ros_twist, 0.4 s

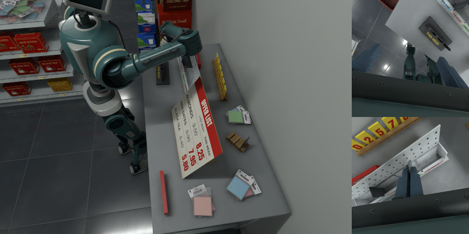R 471 -120 213, 40 -34 -85, -71 -70 -5, 3. L 420 218 379, 0 0 -100, 1 -100 0, 110. Base. Camera -87 -885 993, 30 48 -82, 84 -54 0

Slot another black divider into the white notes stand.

right_twist: {linear: {x: 0.043, y: 0.125, z: -0.085}, angular: {x: -0.10, y: 0.02, z: 0.67}}
right_gripper: {position: 0.000}
left_twist: {linear: {x: 0.000, y: 0.000, z: 0.000}, angular: {x: 0.00, y: 0.00, z: 0.00}}
left_gripper: {position: 0.110}
cmd_vel: {linear: {x: 0.000, y: 0.000}, angular: {z: 0.000}}
